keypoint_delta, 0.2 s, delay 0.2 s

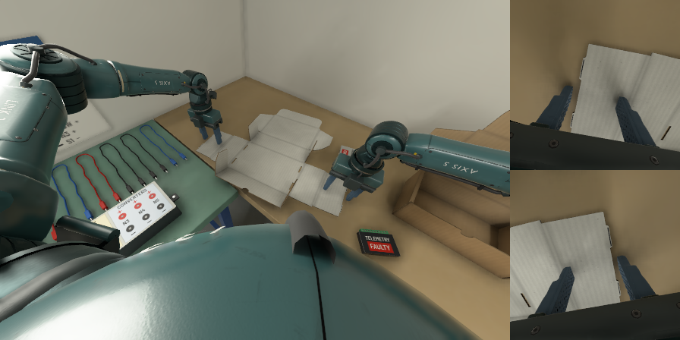R 250 440 269, -7 100 3, 87 8 -49, 60. L -168 442 509, 6 100 -4, 87 -7 -49, 60. Base. Head 14 52. Camera 459, 0 78 62, 100 0 0

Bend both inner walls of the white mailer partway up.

R498506501501500499501499499 L502506497500501502500500502 B500500500
